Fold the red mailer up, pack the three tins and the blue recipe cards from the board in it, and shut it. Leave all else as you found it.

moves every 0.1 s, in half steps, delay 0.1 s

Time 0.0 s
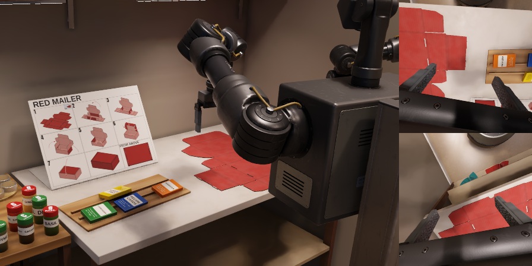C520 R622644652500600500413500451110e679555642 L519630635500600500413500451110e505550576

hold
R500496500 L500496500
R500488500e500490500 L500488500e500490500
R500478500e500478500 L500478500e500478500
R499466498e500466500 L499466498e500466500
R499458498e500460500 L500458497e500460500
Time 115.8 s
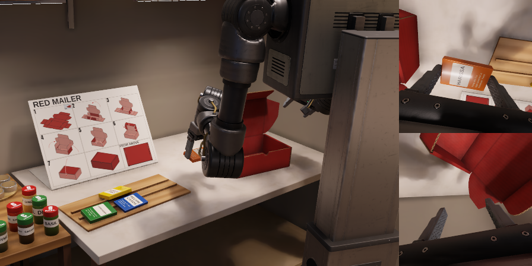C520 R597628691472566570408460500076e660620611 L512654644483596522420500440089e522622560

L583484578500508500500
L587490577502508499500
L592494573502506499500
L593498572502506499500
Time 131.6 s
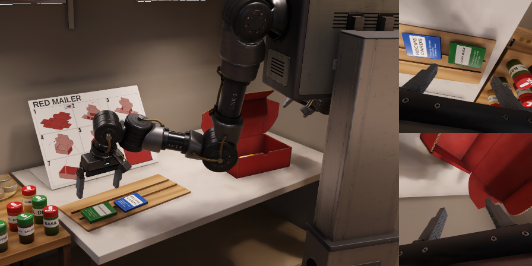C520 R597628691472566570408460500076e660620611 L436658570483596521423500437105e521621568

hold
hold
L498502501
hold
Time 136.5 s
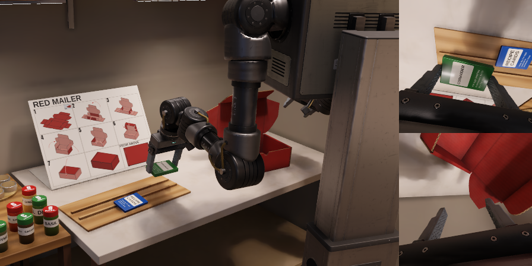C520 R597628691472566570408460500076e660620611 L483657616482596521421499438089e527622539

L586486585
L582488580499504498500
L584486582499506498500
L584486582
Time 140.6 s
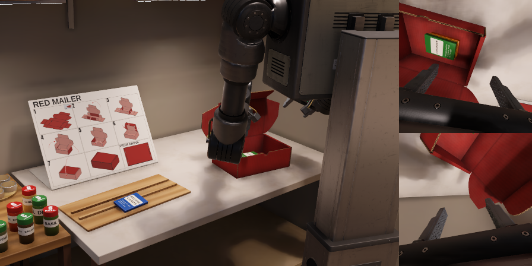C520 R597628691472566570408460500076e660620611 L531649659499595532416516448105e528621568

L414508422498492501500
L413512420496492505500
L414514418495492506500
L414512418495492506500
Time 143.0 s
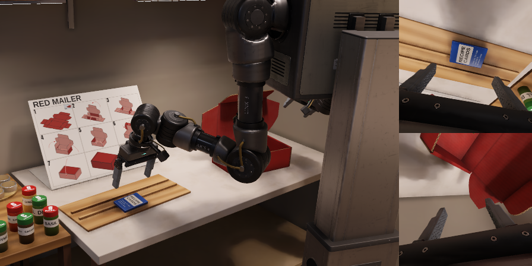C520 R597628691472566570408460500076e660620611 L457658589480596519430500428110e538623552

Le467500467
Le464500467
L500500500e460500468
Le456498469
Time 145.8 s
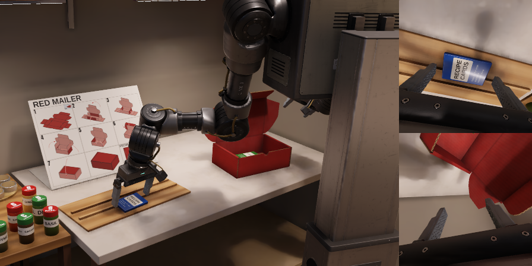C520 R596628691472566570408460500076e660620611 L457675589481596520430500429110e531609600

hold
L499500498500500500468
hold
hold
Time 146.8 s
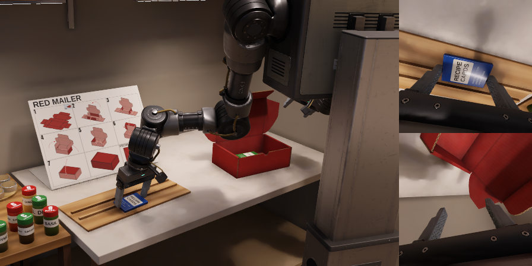C520 R597628691472566570408460500076e660620611 L457675589480596519430500429089e531609600

hold
hold
hold
L500502500
L501508502
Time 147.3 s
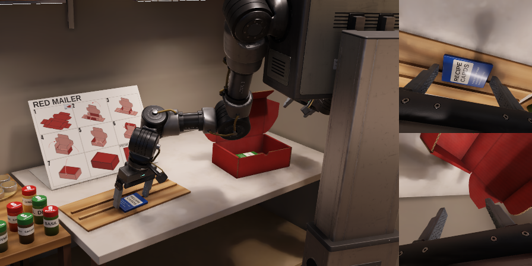C520 R597628691472566570408460500076e660620611 L457675589480596519430500429101e531609600

L501510502
hold
hold
L500500500
L500500500500500500477
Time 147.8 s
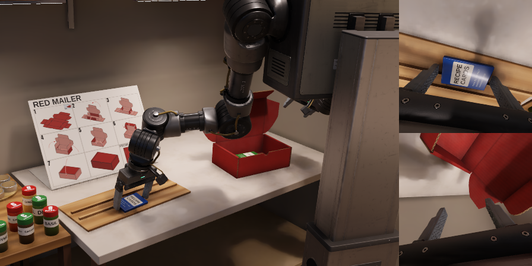C520 R597628691472566570408460500076e660620611 L457677589480596519430500429101e531608601

hold
hold
hold
hold
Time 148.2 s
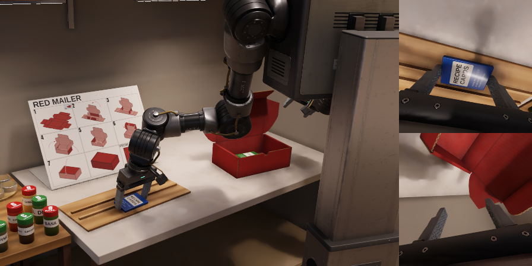C520 R597628691472566570408460500076e660620611 L457677589481596519430500429089e531608601

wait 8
L492480503504502505500
L482460509508504507500
L471450518511506511500
L462450522514510515500
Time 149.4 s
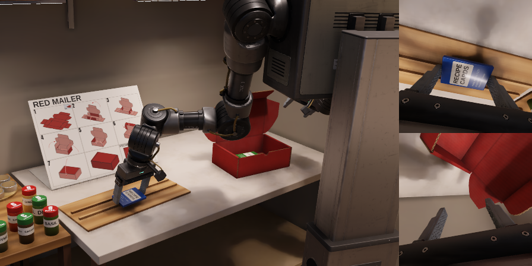C520 R597628691472566570408460500076e660620611 L454670591477594524428500430089e530609599

L458450527516512518500
L458452527517512519500
L463454531516512518500
L469452532512514516500
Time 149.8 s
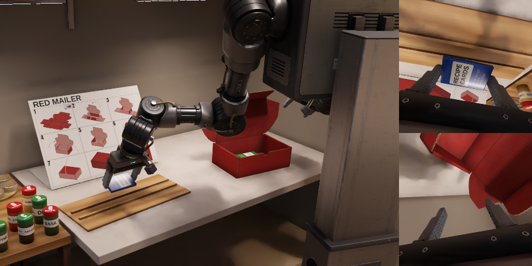C520 R597628691472566570408460500076e660620611 L445660597468587537422499437089e527606605

L478454530508514514500
L487454525506514511500
L498456524505512509500
L512462519501512507500
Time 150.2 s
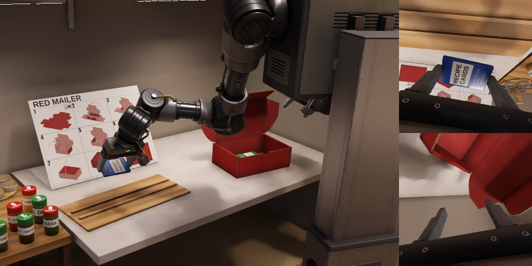C520 R597628691472566570408460500076e660620611 L442651603465583544417494445089e528608601

L523462520498512504500e525550405
L535466516494512499500e524560368
L548470513493512498500e520552358
L557472512493512498500e511538360
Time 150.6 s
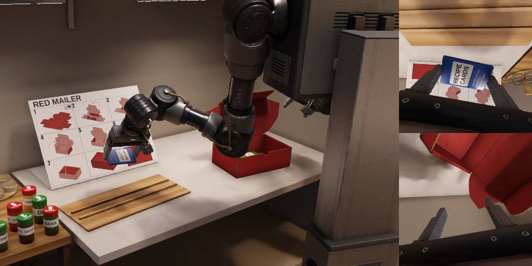C520 R597628691472566570408460500076e660620611 L451644607468585543412491453089e533619577

L567476511492512496500
L575480512492514496500
L583484512491512495500
L588486513492512493500
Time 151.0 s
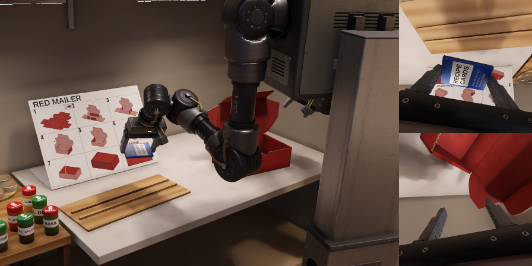C520 R597628691472566570408460500076e660620611 L464640609473588540409491460089e532623548

L593492512495512494500
L595494515496510495500
L598498523496508495500
L598500525498510494500
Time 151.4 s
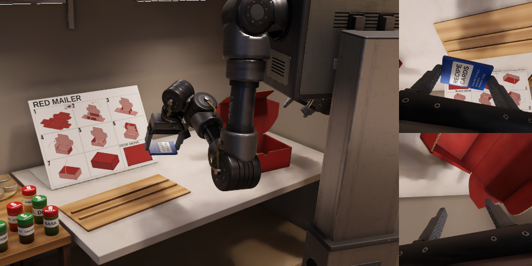C520 R597628691472566570408460500076e660620611 L486640613479590537406492467089e528620531

L598504533501508494500
L598506538502506496500
L594508546502506496500
L592510553505504496500
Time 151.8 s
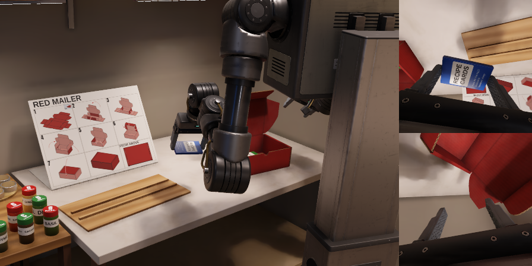C520 R597628691472566570408460500076e660620611 L505641620483591539404495471089e521619526

L592514560505502496500
L589516566505500496500
L585516574504498495500
L580516580502496496500
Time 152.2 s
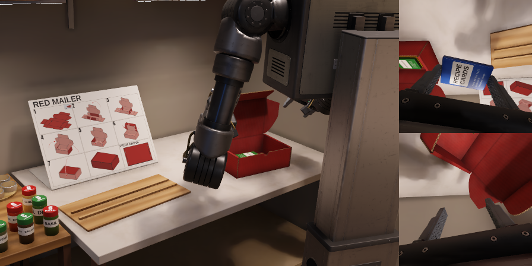C520 R596628691472566570408460500076e660620611 L522644634484590541405496470089e508619540

L574516587499494496500
L571516592498490494500
L566514595497488492500
L562514596495486494500
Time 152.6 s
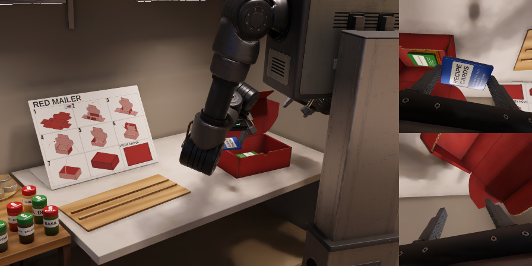C520 R597628691472566570408460500076e660620611 L535647650484591538407499464089e510620563

L558512594491484495500
L555510591489484493500
L552508586489484493500
L548506579489486493500
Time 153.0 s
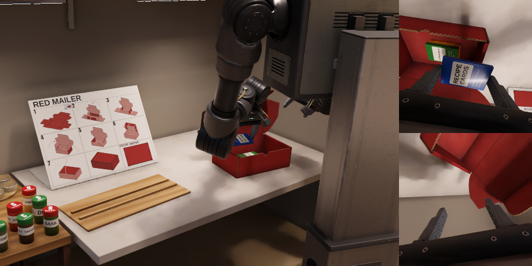C520 R597628691472566570408460500076e660620611 L547650669484594530411500454089e522616585

L546506566491488495500
L540510552494492495500
L525536529
L507562509
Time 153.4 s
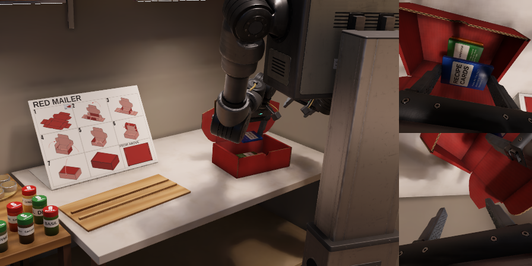C520 R597628691472566570408460500076e660620611 L555656680485596523414499448089e530610597

L499572498
L496564498
L499548498
L500530500
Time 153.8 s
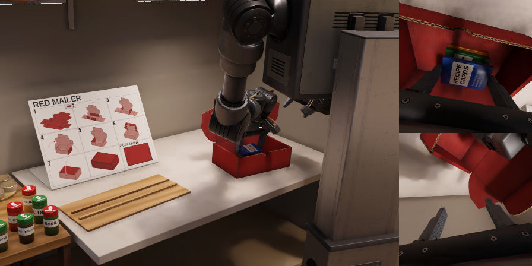C520 R597628691472566570408460500076e660620611 L555667680485596524414500448089e528611597

L500514500
hold
hold
hold
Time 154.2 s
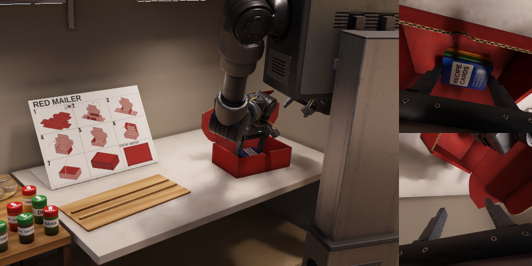C520 R597628691472566570408460500076e660620611 L555668680486596524414500449089e528610597

R499502508502492493500 L499504498500500500513
R498506514506484485500
R498508517507478482500
R496508518507478482500 L500494500
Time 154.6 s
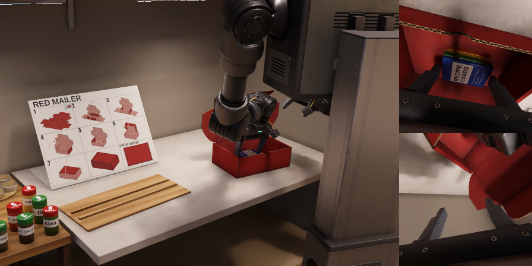C520 R596629693471566569406468490076e664620612 L555669680485596524414500449102e528611597

R497508515507478482500 L500454500
R494506515508478484500 L498416497
R495506514508478484500 L478414482
R497506515508478484500 L456436463
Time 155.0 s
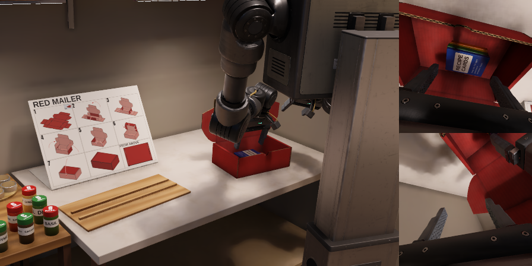C520 R596631697468567568405483473076e665620610 L552654677486596524414500449102e528612595

R498508517505478484500 L433468443
R495508516503476485500 L419486431500500500474
R493508518503476488500 L416494431501502502500
R495508519504476489500 L421492440505504504500
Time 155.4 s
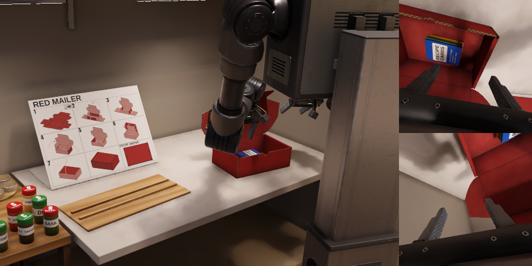C520 R595632701465568564409492459076e660621608 L539651666486596525414501449083e523617581

R496508521503474490500 L435484465513510507500
R497510520501474492500 L449478486520516510500
R497512520499472493500 L458472502527520512500
R496512521499472493500 L462472507530522512500
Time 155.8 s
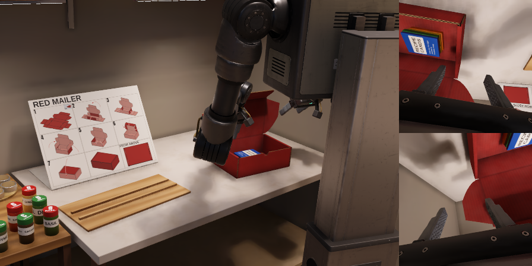C520 R595635705457570557419499441076e650620610 L527646662484589542408502460076e513619570

R496512521498472494500 L463468511530524512500
R496512521496472495500 L464466513530524512500
R496512521496472495500 L470466513531524511500
R497510520496472495500 L470470510529522511500
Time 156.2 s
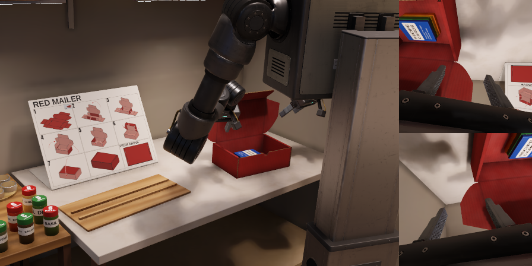C520 R594637710449572547433501426076e646617621 L520639664485576563403500476076e489611566

R498506514498482497500 L478482504518514507500
hold
L503500498
R503498498
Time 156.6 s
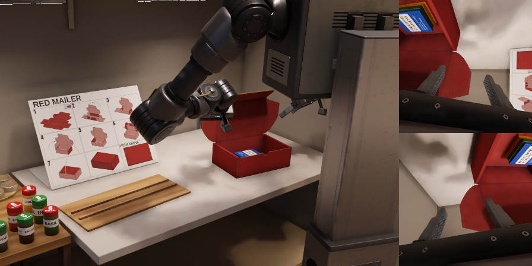C520 R593638711447573543437500422076e647615626 L518638665486573567402500480076e475603568

hold
hold
hold
L497502502
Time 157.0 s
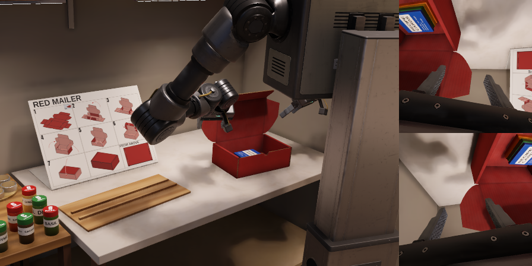C520 R593638711447573543437500423076e647615626 L518638665486573567402500480076e475603568

R502500499
hold
L500500500
hold
hold
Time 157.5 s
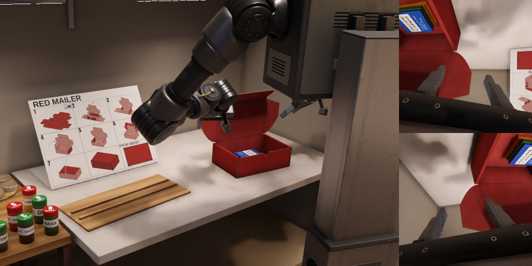C520 R594638711447573543437500423076e647615626 L517638665486573567402500481076e476603568

R472500516501488502511 L500500533501512502511
R445502530502478503497 L499500564502522503497
R433504537503476500500 L499504574501524502500
R440506534503478500500 L497506568503520500500
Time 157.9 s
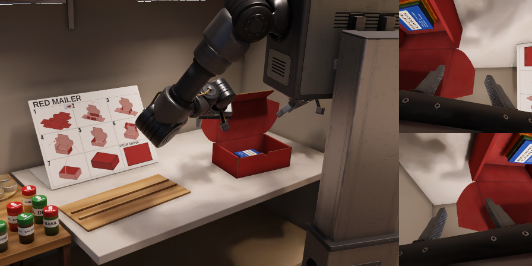C520 R585638715442572538446501416073e645612633 L517638675493572569400498492076e481605572

R455508520 L501510547502512499500
R472512506501494502483 L505510526500506500483
R490508497 L505506506
R503502498500500500483 L502502496501500502483
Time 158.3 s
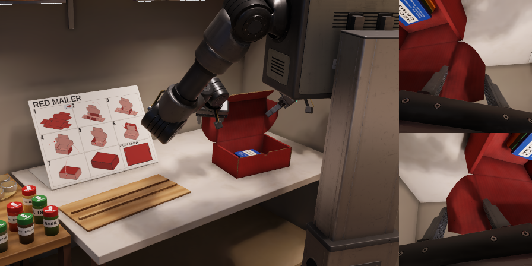C520 R579640719439572535451501413057e644609638 L517640681497572570400498498057e482605576

R506502495 L501502492e489496493
R503502490500498500487 L507502489500502500485
R506502488499502496500 L506502485496502498500
R507502482497506492490 L511502481492500499487
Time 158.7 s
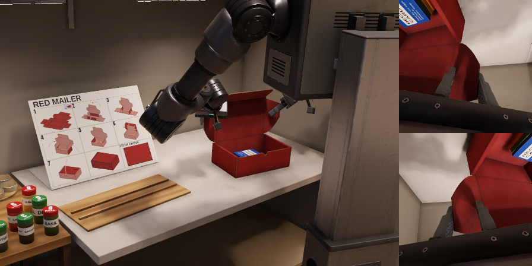C520 R582640718440572535450501413034e645610637 L517640679497572569400498498032e480605574

R508502478494512492500 L514500479489500499500
R509502475493518491492 L517500479487500500490
R505500471491524489500 L524500482486500501489
R505500471491528489490 L525500483486498501500
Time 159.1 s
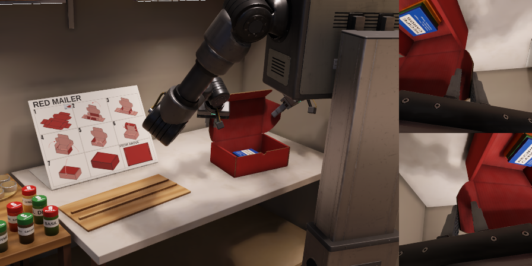C520 R583640714448577537443501418020e642612632 L520641675498577564400499499012e485607576

R498500471491530489500 L527500489486498501503
R494500472493532491495 L528502494487498500512
R489500473495532494500 L538500501494492495500
R486500475499530498497 L546500505497486490517
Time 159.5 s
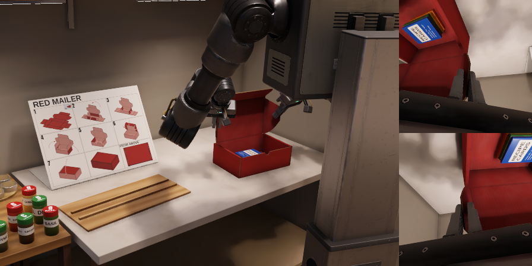C520 R582640708463582543424501434008e642615626 L526641673498582557400500496023e497611581

R483500478500526500500 L547498509501488484500e535510513
R484502482500522500500 L540498509501496482503e521506507
R485500487500514500500 L527496509501500479500e513504500
R488502491501508502500 L518496507503500478500e505504491
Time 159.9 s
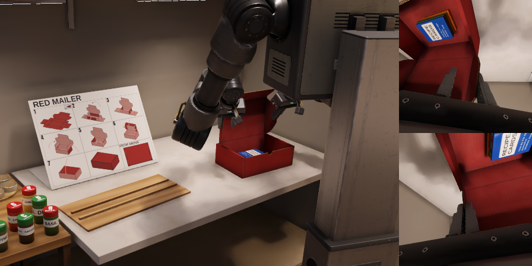C520 R579641704470582548415501447004e649615628 L534640675503582557401510491037e503613583

R494504489511502507500 L516502498512502486500e480508457
R503508485520498513500 L516508488522502496500e452506431
R508512481525496516500 L515512481527504502500e436498421
R507514479525496519500 L514514479529504505500e442492431
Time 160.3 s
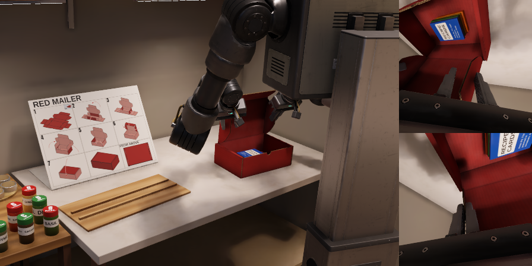C520 R580642702468576557414501450004e665613632 L537641674510576564402519493036e495613572

R505518481526496518500 L513516480529504505500e460492442
R505520481526496518500 L508520481531504507500e482500451
R507522482528498516500 L508524481530502510500e506510455
R507524482528498516500 L507526482531500514500e521516458
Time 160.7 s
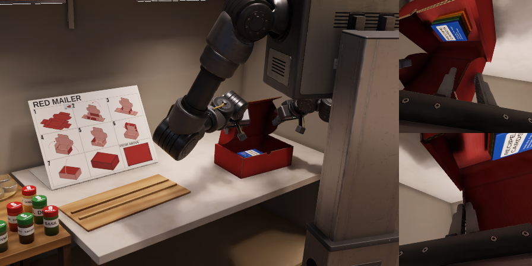C520 R581645699459560569414500449004e676611631 L539645670509562578401515499036e491613562

R505524484528498516500 L508526484531500517500
R503524485529498518500 L506526485530500520500
R503524488531498517500 L507528487529500518500
R503526488529498515500 L507528489529500518500
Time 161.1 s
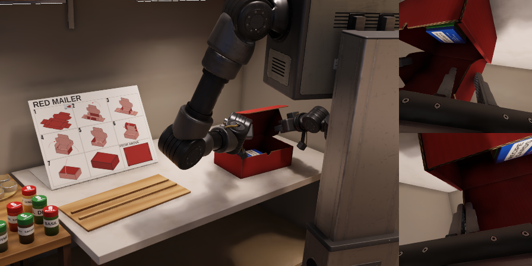C520 R583650696453536580414500450004e676614623 L540650667502543590400503501036e498617555

R501526489528498516500 L507530489529500518500
R501526492528498516500 L505530491529500518500
R499520493521498511500 L504524492521500514500
R499512496511498504500 L502512496511500507500
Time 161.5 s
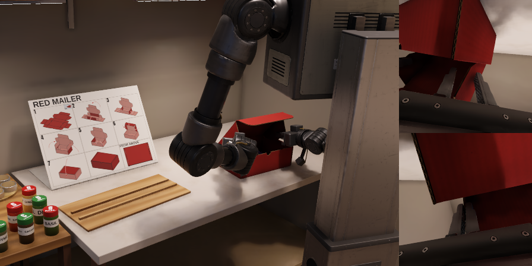C520 R584655694450516585414500449004e672617617 L541655665498526596400492500036e505619553

hold
R496502498
hold
hold
L495500496
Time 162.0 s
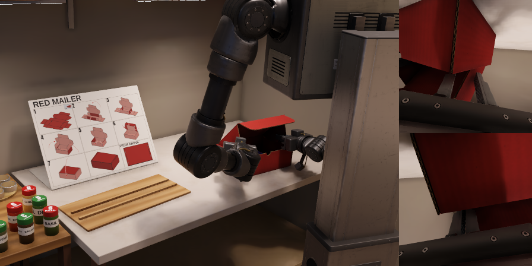C520 R584655694450514585414500449004e671618617 L541656665497524597400490500036e506619553

L491498482
L492488448
L492480418500500500504e468488436
L474478411
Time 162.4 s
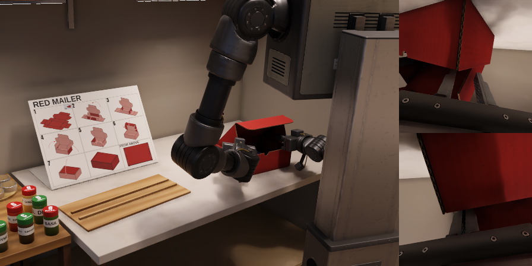C520 R584655694449514585414500449003e672618617 L540655658498524597400490500036e502618545

L458478426496502495500
L464464457489502486500
L485446484480504477500
L502436496476504473500
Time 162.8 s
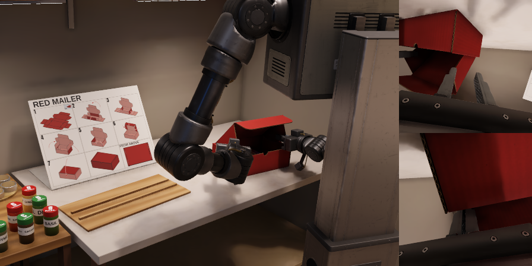C520 R584655694449514585414500449003e672618617 L534647645502532595400499502036e490612536

L507434499475506471500
L507436499476506473500e438468528
L507438502476508476535
L512448506475512481500
